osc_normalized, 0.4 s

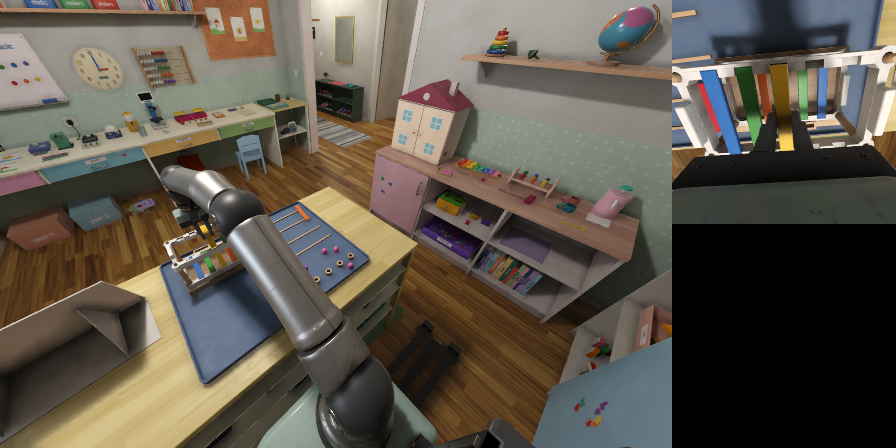R 728 46 170, 0 0 -100, 4 100 0, 18. Base. Camera -5 94 733, 55 -50 -67, -67 -74 0

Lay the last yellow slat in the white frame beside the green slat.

[-0.001, 0.000, -0.056, 0.000, 0.000, 0.000, 1.00, 0.000, 0.000, 0.000]
